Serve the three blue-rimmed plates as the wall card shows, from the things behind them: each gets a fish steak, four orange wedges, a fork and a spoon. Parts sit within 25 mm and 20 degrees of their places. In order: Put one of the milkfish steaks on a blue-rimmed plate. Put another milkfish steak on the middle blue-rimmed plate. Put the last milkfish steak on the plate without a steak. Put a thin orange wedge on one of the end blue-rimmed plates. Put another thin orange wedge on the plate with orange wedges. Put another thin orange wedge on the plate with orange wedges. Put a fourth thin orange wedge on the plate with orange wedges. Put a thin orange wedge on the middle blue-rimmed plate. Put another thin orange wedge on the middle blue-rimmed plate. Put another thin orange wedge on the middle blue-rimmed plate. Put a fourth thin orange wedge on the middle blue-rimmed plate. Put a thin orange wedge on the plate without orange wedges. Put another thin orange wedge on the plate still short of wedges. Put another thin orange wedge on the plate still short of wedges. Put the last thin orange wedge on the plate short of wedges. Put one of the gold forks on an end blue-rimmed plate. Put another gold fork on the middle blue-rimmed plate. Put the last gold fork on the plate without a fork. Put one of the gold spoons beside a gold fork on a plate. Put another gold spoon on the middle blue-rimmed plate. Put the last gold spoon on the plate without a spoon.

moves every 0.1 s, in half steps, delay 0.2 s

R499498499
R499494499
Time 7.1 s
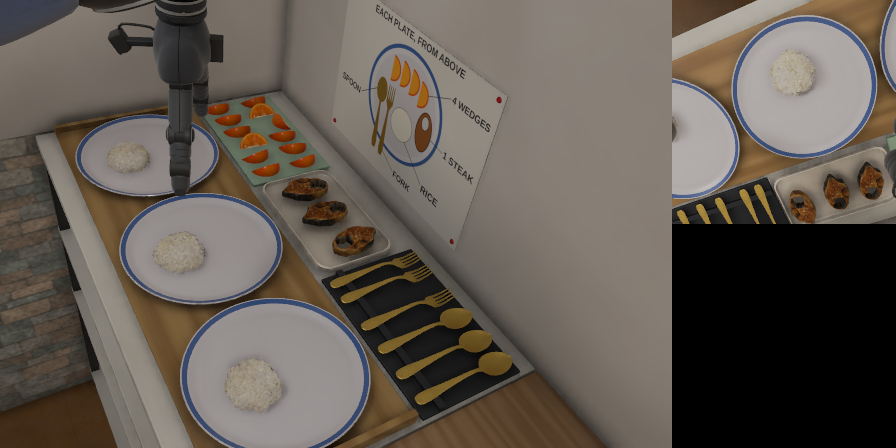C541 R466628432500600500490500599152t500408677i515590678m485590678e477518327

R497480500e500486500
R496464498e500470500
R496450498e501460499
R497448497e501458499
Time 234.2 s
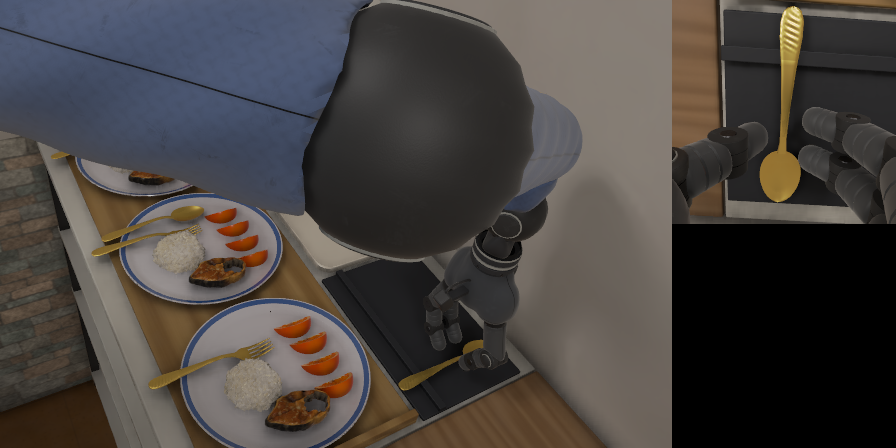C541 R569678393500600500448500586023t500477676i515523678m485522678e514539314

R497530503500502500500t500501500i500499500m500499500e506510527
R497528500t500505499i500496499m500496499e506508524
R497516497t500499501i500499501m500500501e504512516
Rt500502500i500498500m500499500e502504511
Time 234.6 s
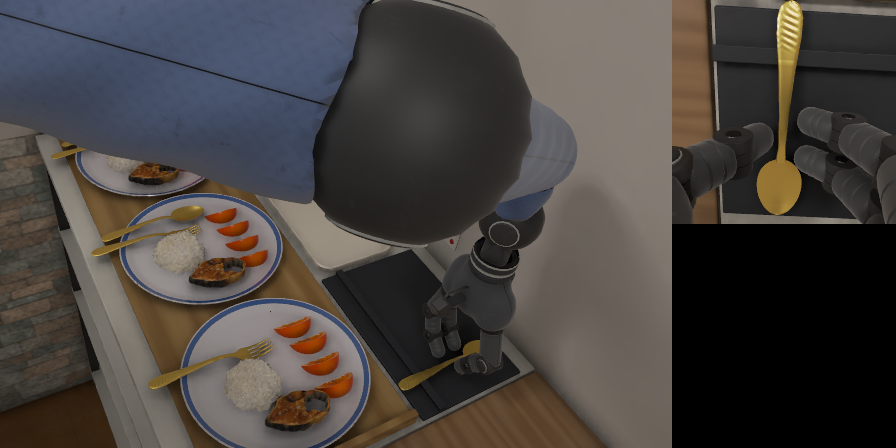C541 R569683393499600500450500586015t500481675i515519677m485519677e515540318

Rt500506498i500495499m500496499
Rt500509497i500493498m500493498
hold
R496496498t500507497i500494498m500494498
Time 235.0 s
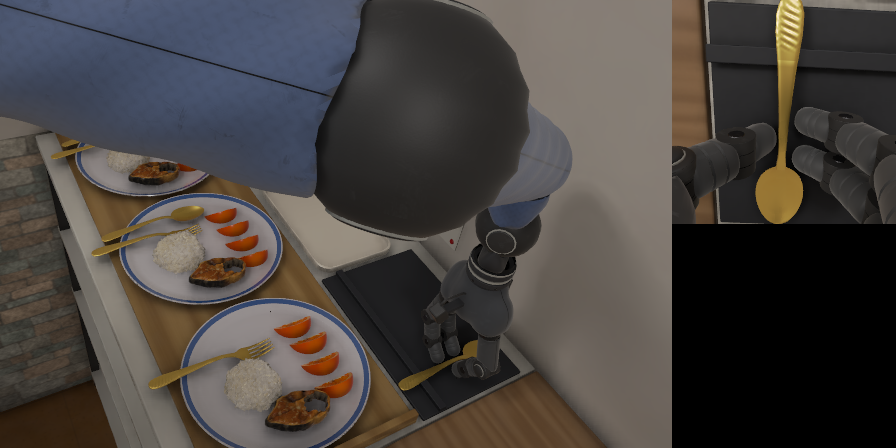C541 R569685393500600500450500587010t500484675i515516677m485517677e515540319

R497494497t500506498
Rt500507498i500494498
hold
hold
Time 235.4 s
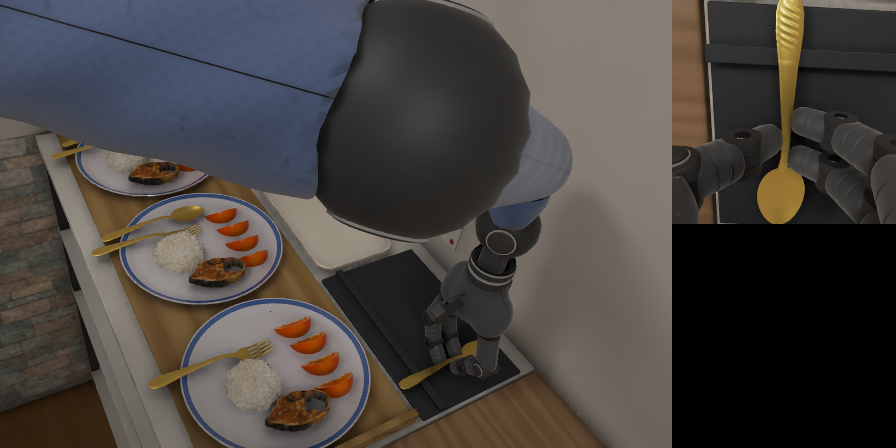C541 R569685393499600500450500586003t500488674i515513676m485513676e515540319

R497494500t500507497i500493498m500494499
R497486500
R497476500m500493498
R497464500
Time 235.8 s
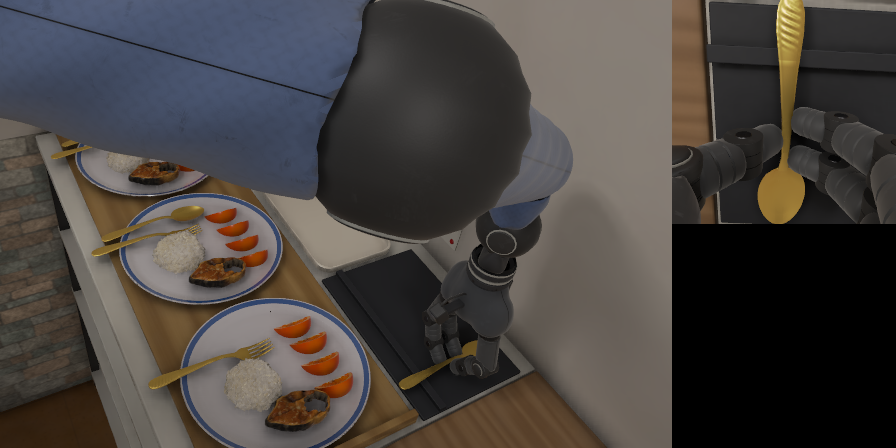C541 R569685393499600500450500586003t500488674i515514677m485514676e515540319

R497456500
R497468500
hold
hold
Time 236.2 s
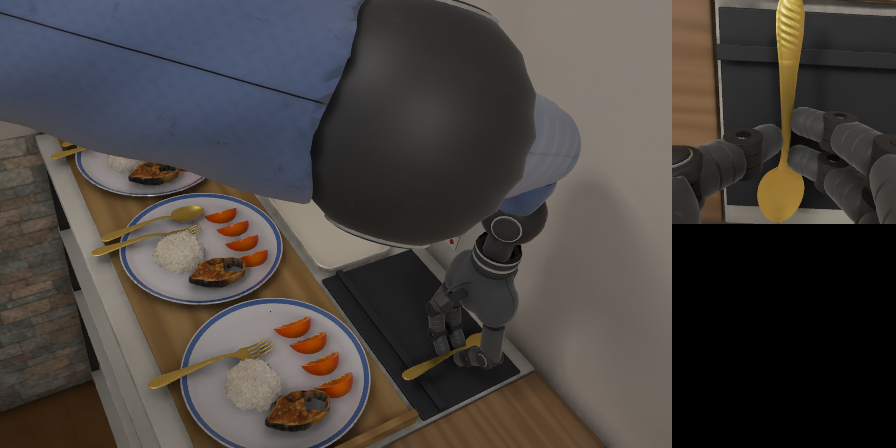C541 R569679393500600500450500586003t500488674i515513677m485513677e514538316

hold
R486482499
R470468500
R439464499
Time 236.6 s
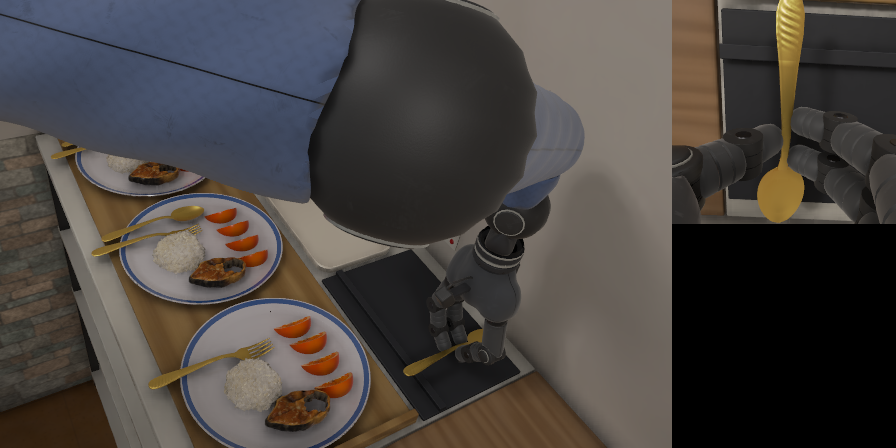C541 R569678393499600500450500586003t500488674i515513677m485513677e514538316

R407472499500498500500
R387482501
R378490501
R375496501
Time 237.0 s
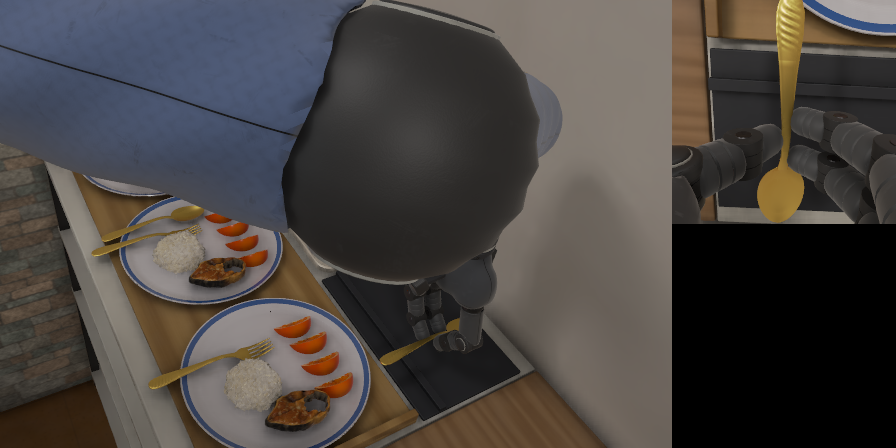C541 R557672393500600500449500586003t500488674i515513677m485513677e512537307

R374498502501498501500
R373498501
R371496502500498503500
R373498501499498501500e500500497
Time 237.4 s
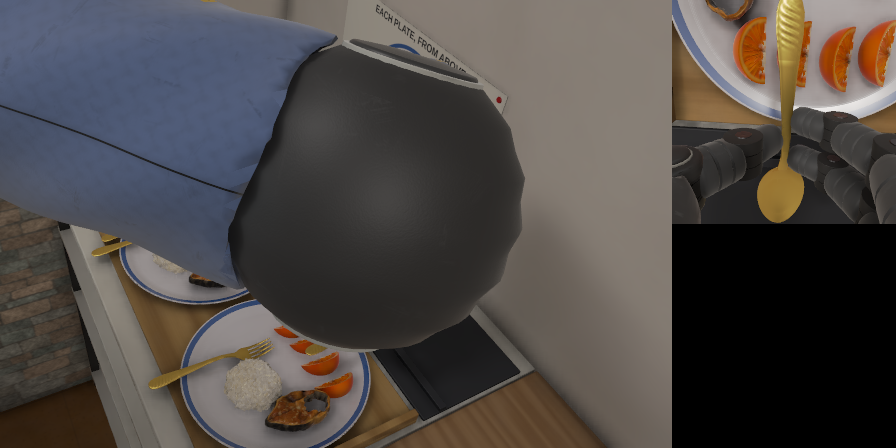C541 R531671394501600500448500586003t500488674i515513677m485513677e509538299

R375500501500498500500e503498500
R384506501501498501500e503502506
R397516500e507506513
R418528500500498503500
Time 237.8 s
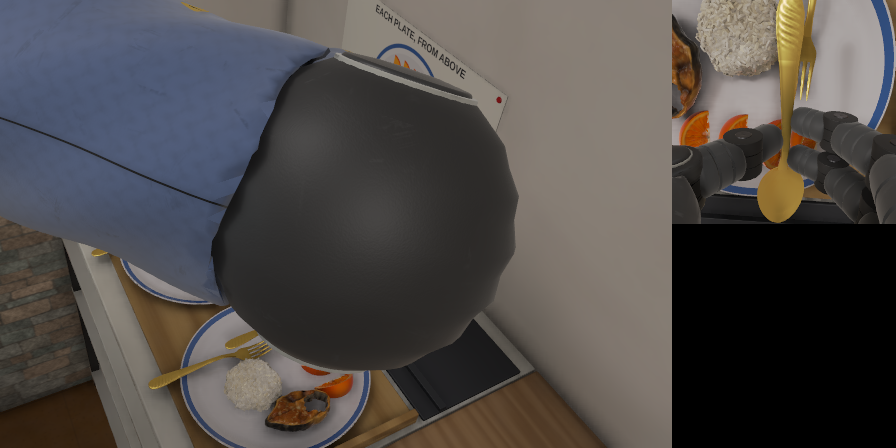C541 R503671394502600500447501585003t500488674i515513677m485513677e508538298

R441538501
R465540500
R485534498
R496518498
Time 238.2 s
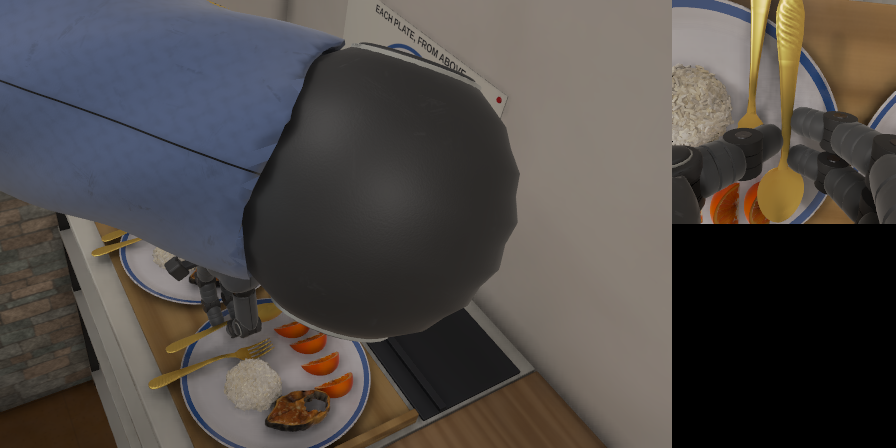C541 R485677394501600500446500584003t500488674i515513677m485513677e510540303

hold
hold
hold
Rt500506498i500494498m500494498
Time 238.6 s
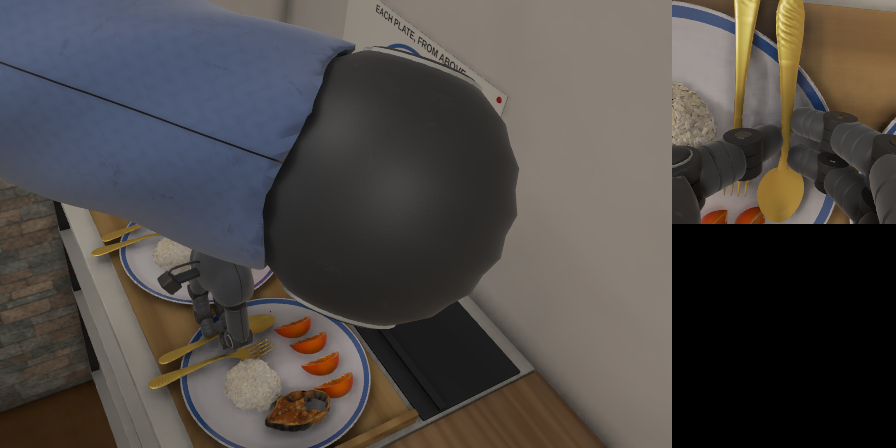C541 R484682394500600500446500584003t500488674i515513677m485513677e511541306

R497494500t500502499i500498499m500498499
Rt500499500i500501500m500501500
Rt500498500i500502500m500503500
Rt500498500i500502500
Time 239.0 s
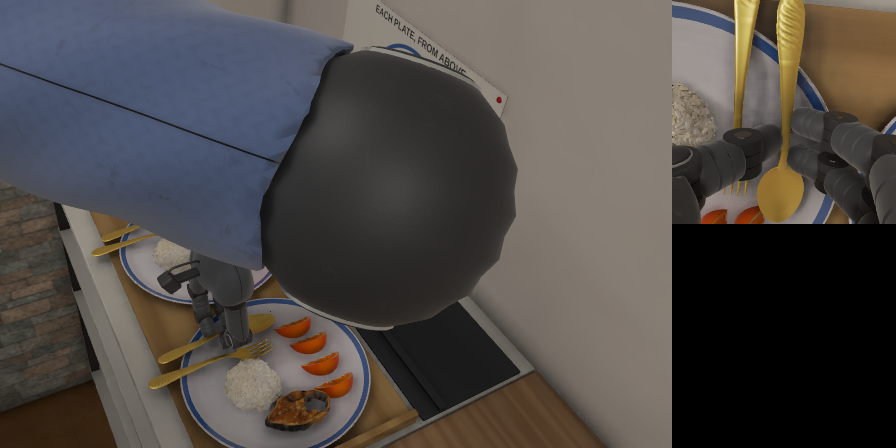C541 R484682394500600500446500584003t500488675i515513677m485513677e511541306

hold
Rt500498500
Rt500497501i500502501m500502501
Rt500496501
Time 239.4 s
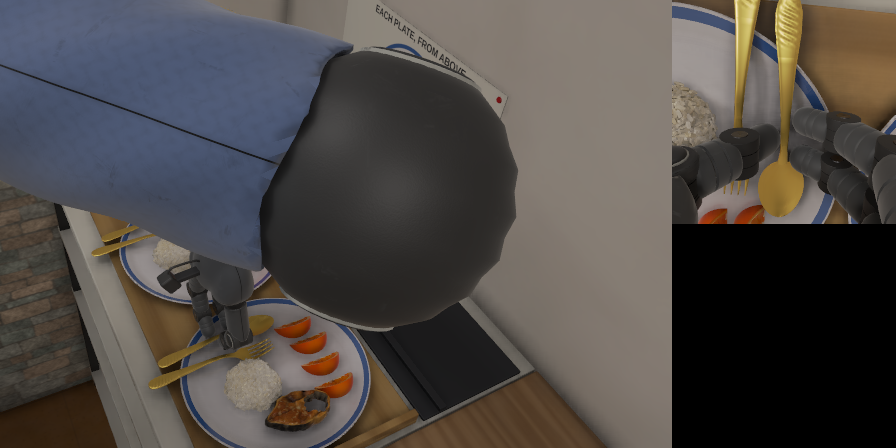C541 R484682394500600500446500584008t500485675i515516677m485516677e511541305

R497496500t500494501i500505501m500505501
R497482500t500486501i500513500m500513500
R497466500t500479501i500520500m500520500
R496444501t500476500i500524500m500524500
R491424502t500483500i500518500
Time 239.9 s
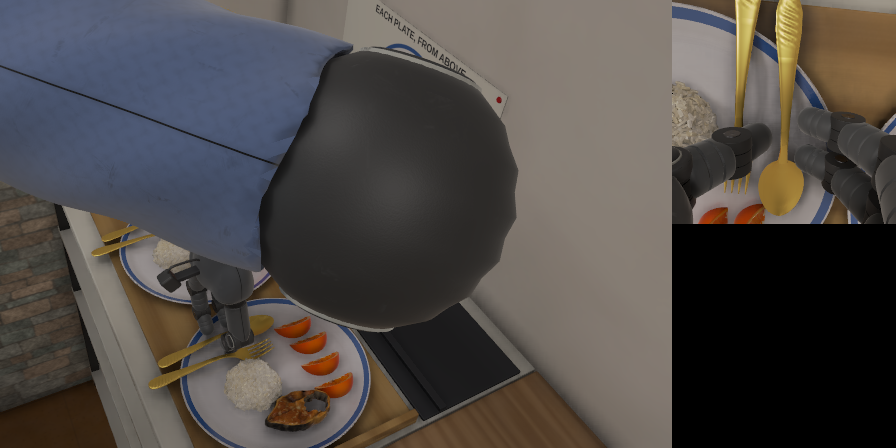C541 R484681394500600500446500584021t500477676i515521678m485521678e511541305

R485412511
R479410519m500504500
R472410529e508478517
R466412531e513476532
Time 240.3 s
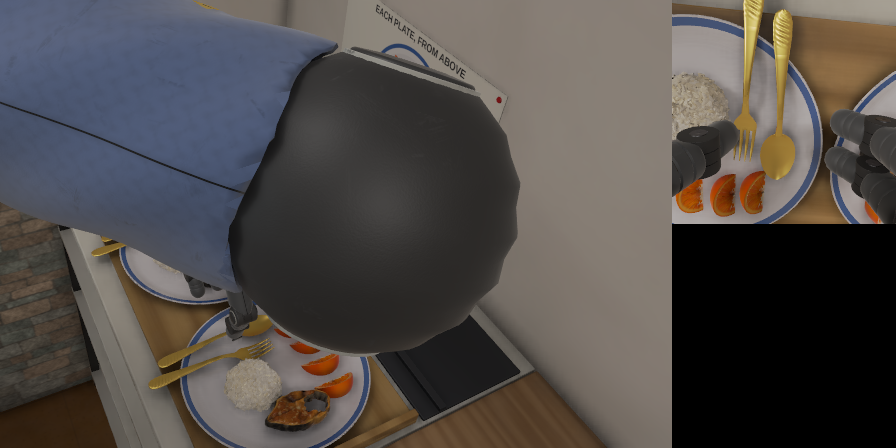C541 R483666395500600501446499584067t500454677i515544678m485544678e509538300

R471430527
R477454519
R487476509
hold
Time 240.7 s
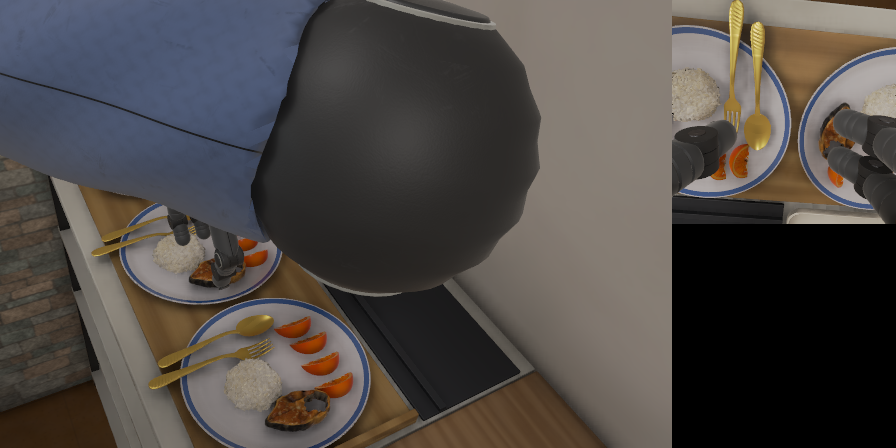C541 R477648401501600501446500584069t500453677i515545678m485545678e511534304

hold
hold
hold
hold
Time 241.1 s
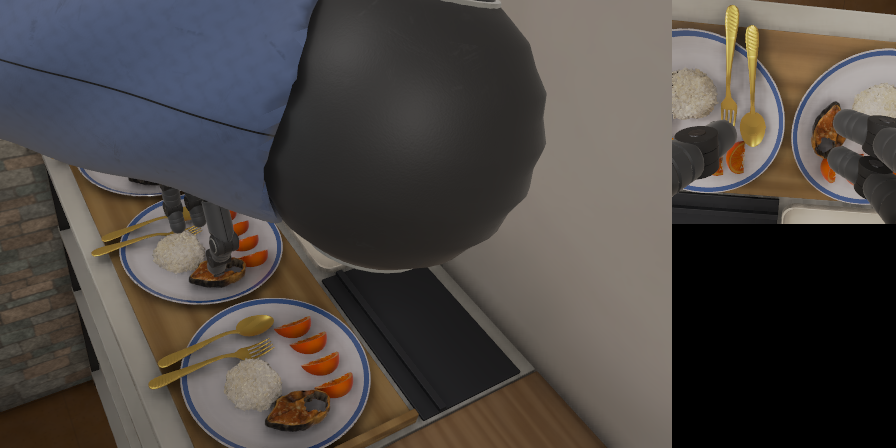C541 R476646402500600501446500584069t500453677i515545678m485545678e511533306

hold
hold
hold
hold
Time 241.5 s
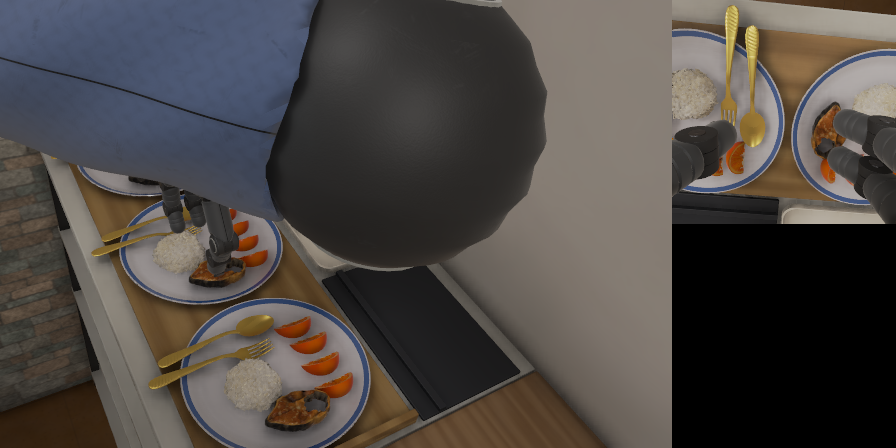C541 R476646402500600500446500584069t500453677i515545678m485545678e511533306

hold
hold
hold
hold
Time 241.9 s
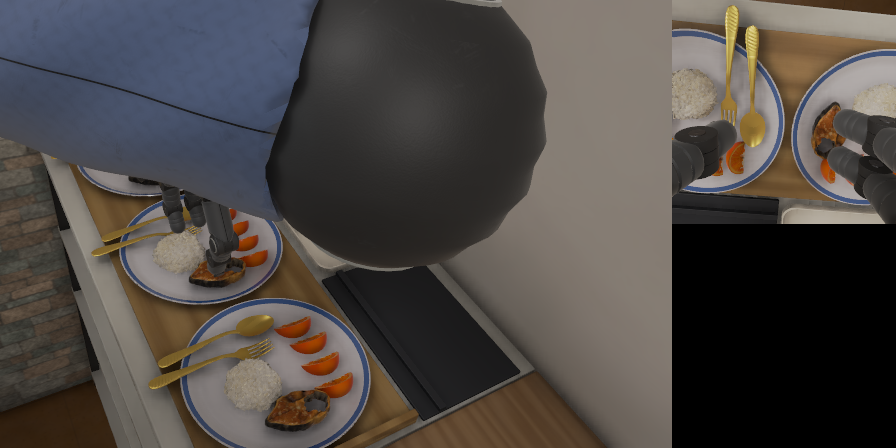C541 R476646402500600500446500584069t500453677i515545678m485545678e511533306

done
